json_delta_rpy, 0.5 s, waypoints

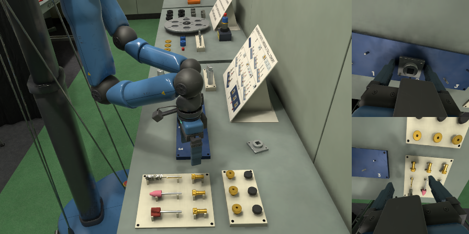R 309 -455 131, 0 0 -100, 0 -100 0, 94. L 397 -174 29, 0 0 -100, -26 -97 0, 80. Base. Camera 131 -1085 707, 18 80 -57, 97 -25 -5

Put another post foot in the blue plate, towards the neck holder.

{"right": {"position": {"x": -0.4, "y": 0.8, "z": 1.0}, "rotation": {"roll": -0.1, "pitch": 0.0, "yaw": 0.0}}, "left": {"position": {"x": 0.5, "y": 5.9, "z": 15.2}, "rotation": {"roll": 0.1, "pitch": 0.0, "yaw": 0.0}, "grip": 0.87}}
